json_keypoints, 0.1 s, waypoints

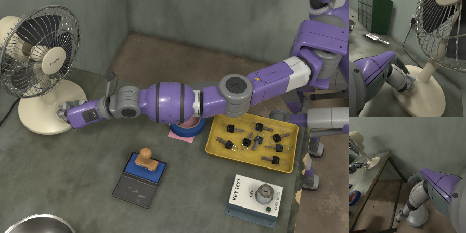R 478 -57 159, -16 75 -65, 96 -4 -28, 96, tips 15 -12 123, 21 106 124, 4 106 125, -13 107 122. L 813 546 54, 74 -36 -56, -47 -88 -6, 13, tips 16 -26 124, 15 -65 125, 7 -45 63, -10 -43 56. Camera 282 1203 1123, 17 -56 -81, -95 -30 1
{"right": {"points": [497.4, -146.6, 237.0, 422.6, -54.9, 175.8, 533.8, -59.3, 143.1], "thumb": [14.9, -12.0, 123.1], "index": [21.1, 105.6, 124.2], "middle": [3.9, 106.3, 125.3], "ring": [-12.6, 106.7, 121.6]}, "left": {"points": [724.2, 589.3, 122.0, 805.4, 531.3, 53.2, 821.2, 560.7, 55.2], "thumb": [15.7, -26.4, 124.3], "index": [15.4, -65.0, 125.5], "middle": [6.8, -44.6, 63.2], "ring": [-10.0, -42.8, 55.9]}}

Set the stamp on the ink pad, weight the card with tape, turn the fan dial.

{"right": {"points": [498.3, -146.3, 236.5, 423.4, -54.5, 175.3, 534.6, -59.0, 142.6]}, "left": {"points": [725.4, 586.9, 119.6, 806.6, 530.6, 49.7, 821.1, 557.8, 51.6], "thumb": [15.7, -25.4, 124.3], "index": [14.3, -65.2, 125.5], "ring": [-10.0, -42.9, 55.8]}}
